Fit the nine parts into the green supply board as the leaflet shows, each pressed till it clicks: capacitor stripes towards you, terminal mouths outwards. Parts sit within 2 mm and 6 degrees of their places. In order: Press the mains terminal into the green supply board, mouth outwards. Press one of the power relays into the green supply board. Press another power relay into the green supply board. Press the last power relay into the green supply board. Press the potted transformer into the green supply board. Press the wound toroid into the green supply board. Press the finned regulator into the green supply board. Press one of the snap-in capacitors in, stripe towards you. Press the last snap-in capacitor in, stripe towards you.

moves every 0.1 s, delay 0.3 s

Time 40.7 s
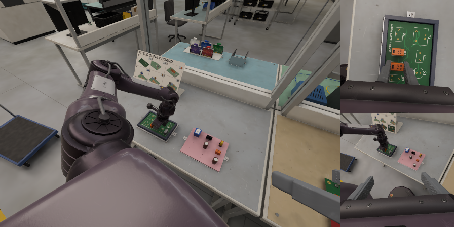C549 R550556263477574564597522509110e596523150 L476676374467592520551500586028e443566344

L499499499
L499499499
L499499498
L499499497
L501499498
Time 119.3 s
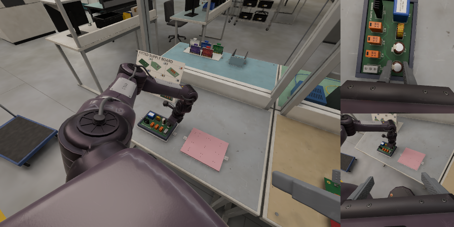C549 R550556263477574564597522509110e596523151 L496675381464591521551500586023e464570348

L500504499
L500502499
hold
hold
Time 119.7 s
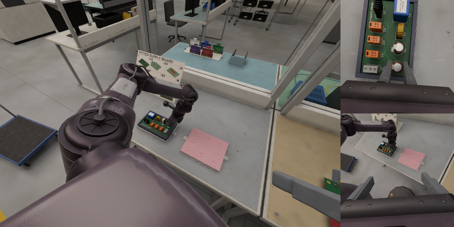C549 R551556263477574564597522509110e596523151 L497675381464591521551500586023e464570348

L500502499500500499534
hold
hold
hold
hold
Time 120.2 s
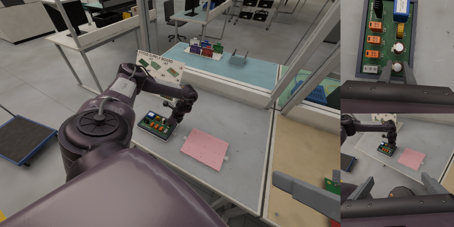C549 R550555263477574564597522509110e596523150 L496675380464591521550500586023e464570348

hold
hold
hold
L500497498
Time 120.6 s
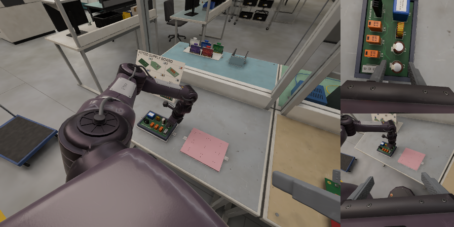C549 R550555263477574564597522509110e595523150 L496676380465591521550500586049e463570347

L500490499
L500483500500501500500
L500478499500503500500
L499476499500507500500
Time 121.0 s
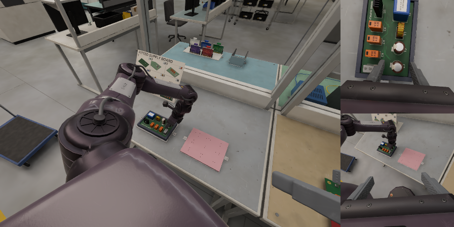C549 R550555263477574564597522509110e595523150 L496675379465591521551500586057e463570347

L498478499500519500500
L497482497500531500500
L494483494501537501500
L491485491501539501500
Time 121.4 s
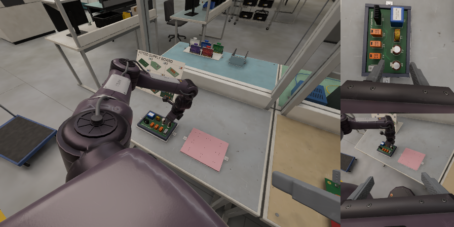C549 R550555263477574564597522509110e595523150 L496666380467591524559500581057e459566347

L488486488500539500500
L485487484500538500500
L481489480500538500500
L479491478500537500500
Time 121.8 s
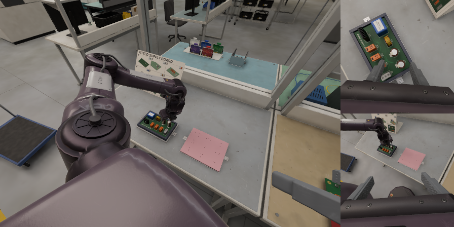C549 R550555263477574564597522509110e596523150 L494659377485591539593500537057e442560344

L478493477500533499500e453482458
L480494479500528499500
L484496483501522499500
L487498486501516500500
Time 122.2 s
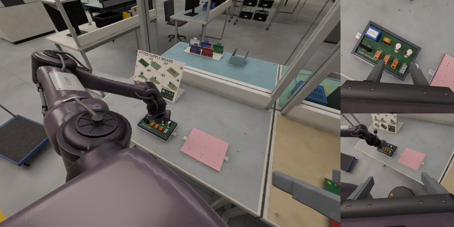C549 R550555263477574564597522509110e596523150 L485655369507591541598501481057e419552331

L491498490500511500500
L494498493500507500500
hold
L499500498500501500500
